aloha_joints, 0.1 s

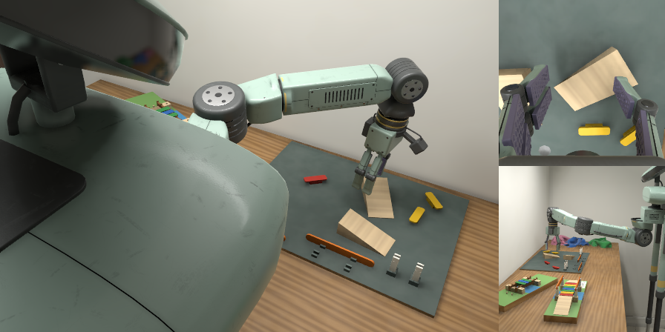R joints -24 101 87 77 83 99 46, 802 -141 83, 1 8 -100, 98 -18 0, 72. Torso joints 618. Base. Camera -31 -273 693, 71 38 -60, 49 -87 2
[-0.416, 1.763, 1.513, 1.352, 1.450, 1.727, 0.805, 0.60, 0.618, 0.000, 0.000, 0.000]

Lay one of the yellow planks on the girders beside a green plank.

[-0.291, 1.757, 1.533, 1.276, 1.457, 1.714, 0.736, 0.60, 0.618, 0.000, 0.000, 0.000]
